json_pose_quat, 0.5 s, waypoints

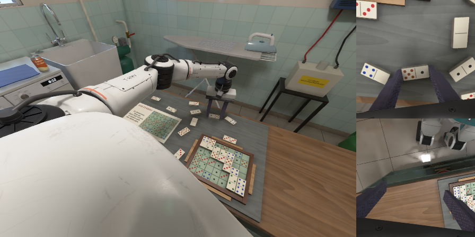R 322 -188 271, 0 0 -100, 0 100 0, 128. L 612 315 31, 0 0 -100, -56 83 0, 58. Base. Head 49 46. Camera 123 60 537, 46 52 -72, 75 -66 0
{"right": {"position": [0.322, -0.188, 0.271], "rotation": [0.001, 0.000, 1.000, 0.000], "gripper": 0.128}, "left": {"position": [0.612, 0.315, 0.031], "rotation": [0.001, -0.293, 0.956, 0.002], "gripper": 0.058}, "base": [0.000, 0.000, 0.000], "head": [0.850, 0.804]}

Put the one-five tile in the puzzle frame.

{"left": {"position": [0.607, 0.310, 0.057], "rotation": [0.001, -0.287, 0.958, 0.003], "gripper": 0.054}, "head": [0.847, 0.803]}
